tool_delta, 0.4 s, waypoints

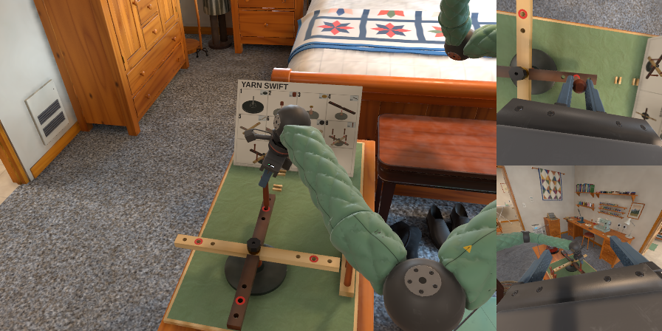R 392 297 1142, -78 7 -62, -61 -28 74, 110. L 1 757 884, -34 93 12, 34 0 94, 23. Camera 964, -4 62 78, 100 6 0

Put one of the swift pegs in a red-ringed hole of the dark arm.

R501499500500500500500 L497504513503500501488
